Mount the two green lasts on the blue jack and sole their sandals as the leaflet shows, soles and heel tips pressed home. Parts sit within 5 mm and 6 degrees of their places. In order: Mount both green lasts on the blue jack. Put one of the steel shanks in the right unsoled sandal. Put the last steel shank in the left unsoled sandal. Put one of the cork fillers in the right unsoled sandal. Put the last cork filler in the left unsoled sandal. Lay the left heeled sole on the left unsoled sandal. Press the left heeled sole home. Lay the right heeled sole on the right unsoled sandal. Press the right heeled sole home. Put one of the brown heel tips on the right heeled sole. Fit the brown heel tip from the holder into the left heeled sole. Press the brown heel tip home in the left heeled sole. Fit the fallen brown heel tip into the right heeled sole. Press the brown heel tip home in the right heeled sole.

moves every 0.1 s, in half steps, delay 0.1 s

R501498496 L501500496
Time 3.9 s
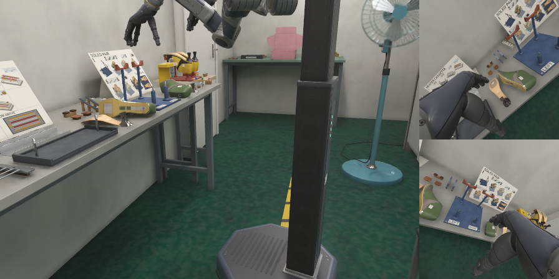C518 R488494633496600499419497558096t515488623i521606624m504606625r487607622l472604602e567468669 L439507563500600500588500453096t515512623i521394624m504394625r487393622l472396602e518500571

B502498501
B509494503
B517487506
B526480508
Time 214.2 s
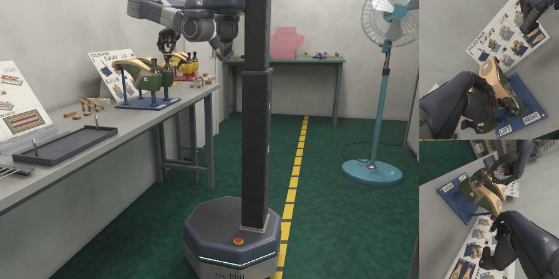C518 R442519726452586516468500405023t516521606i517573608m506544574r490540566l479539560e523528738 L446521670490599491595507470019t515470624i524437626m506436625r490457556l478458551e428471605

hold
L500504498500498498500
L498512498501496496500
L498514498
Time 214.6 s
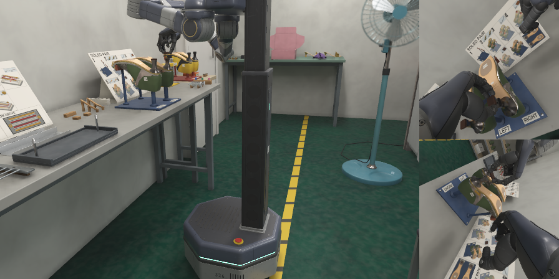C518 R442519726452586516468500405023t516521606i517573608m506544574r490540566l479539560e523528738 L446521670491599491596506471019t515471625i524437626m507436625r490457556l478458551e428471606

L501512496500498498500
L503510496
L503510496
hold
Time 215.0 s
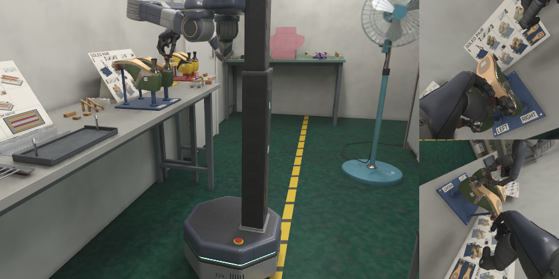C518 R442519726452586516468500405023t516521606i517573608m506544574r490540566l479539560e523528738 L445524670492599491596505472019t515471625i524437626m507436625r490457556l478458551e427473606

Lt502488496m499504498
Lt502486496i499508498m499505498
Lt502485496
Lt502485496
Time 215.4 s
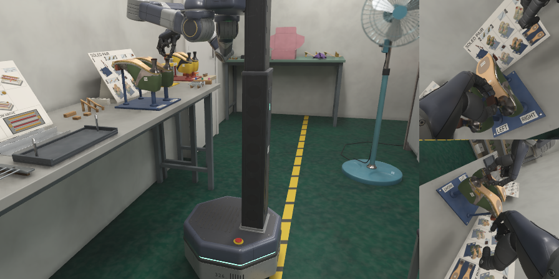C518 R442519726452586516468500405023t516521606i517573608m506544574r490540566l479539560e523528738 L445524670492599491596505472019t515470624i524437626m506436625r490457556l478458551e427474606

L501500496i498509497
L501496496
hold
L499498494t501488497i499508498
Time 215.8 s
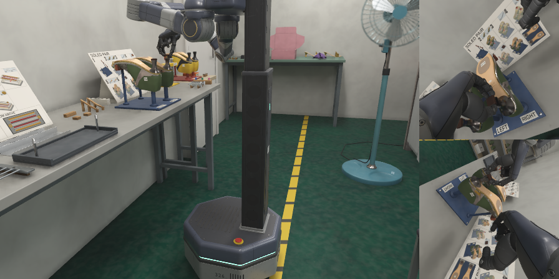C518 R442519726452586516468500405023t516521606i517573608m506544574r490540566l479539560e523528738 L445524670492599491596505472019t515470624i523437626m506436625r490457556l478458551e427473606

Lt501490497i499507498m500503499
L501502496
L500504498
L502506498
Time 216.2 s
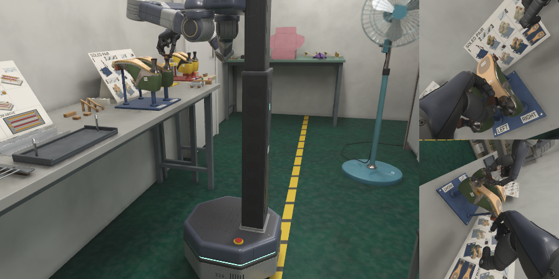C518 R442519726452586516468500405023t516521606i517573608m506544574r490540566l479539560e523528738 L445524670492599491596505472019t515471624i523437626m506436625r490457556l478458551e427473605

Lt502488497m500504499
L501504496t502486497i499508498
Lt502485496i499509497m500505498
hold
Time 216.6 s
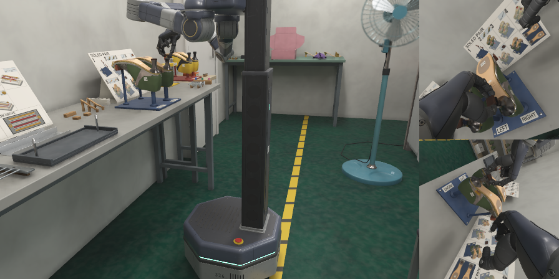C518 R442519726452586516468500405023t516521606i517573608m506544574r490540566l479539560e523528738 L445524670492599491596505472019t515470624i523437626m506436625r490457556l478458551e427474606

hold
L500500498
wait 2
Lt502489497i499506498m500504499
Lt501496499i500502499m500501499
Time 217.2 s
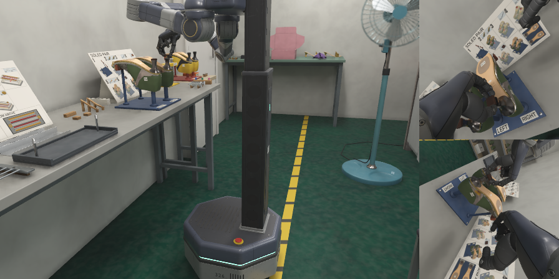C518 R442519726452586516468500405023t516521606i517573608m506544574r490540566l479539560e523528738 L445524670492599491596505472019t515471624i524438626m506436625r490457556l478458551e427474606

Lt500501500i500499500m500499500
Lt500502500i500498500m500498500
Lt500503500i500497500m500497500
L503498496t500504500i500496500m500496500
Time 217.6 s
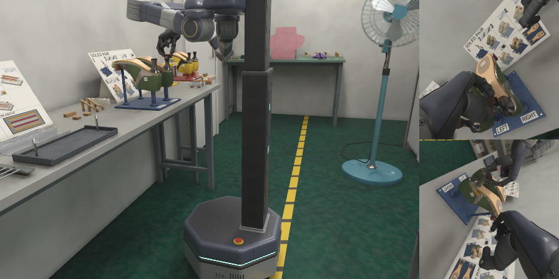C518 R442519726452586516468500405023t516521606i517573608m506544574r490540566l479539560e523528738 L445525670492599491596505472023t515473624i524436626m507434625r490457556l478458551e427474606

Lt500505500i500493500m500495500r500501502l500502504
Lm500496501r500502506l500501503
Lr500501504l501502505
Ll501500503
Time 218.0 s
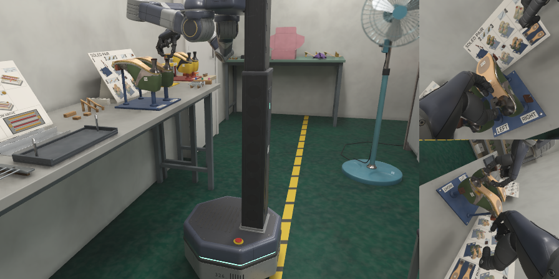C518 R442519726452586516468500405023t516521606i517573608m506544574r490540566l479539560e523528738 L445524670492599491596505472034t514478624i524429625m507429625r490459560l478460554e427474606

Lr500500502l500500503
Ll500500502
Lr500500502
Lr500500502l500500501
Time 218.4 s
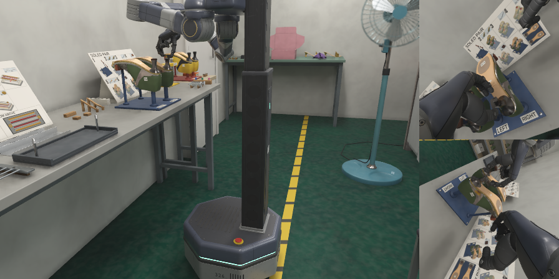C518 R442519726452586516468500405023t516521606i517573608m506544574r490540566l479539560e523528738 L445524670492599491596505472035t514478624i524428625m507428625r490459563l478460558e427474606

Lr500500502l500500501
Lr500500502
hold
Lr500501501l501500501
